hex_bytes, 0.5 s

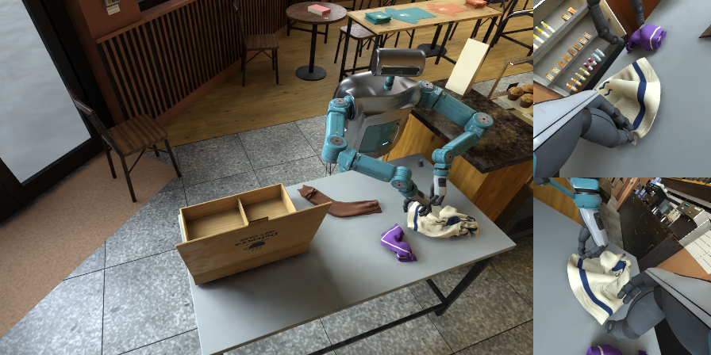R 607 1059 855, 0 100 0, 98 0 -19, 44, tips 15 17 124, 21 76 125, 4 76 125. L 759 1146 978, 0 100 0, 5 0 100, 0, tips 15 -37 126, 23 -48 125, 5 -50 126. Base. Camera 1162, -1 70 71, 100 2 0

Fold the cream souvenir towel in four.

8008008008008008008AA8008008008008008008008008007C28556A58008017F3FEA800800800800800800800800800800800800
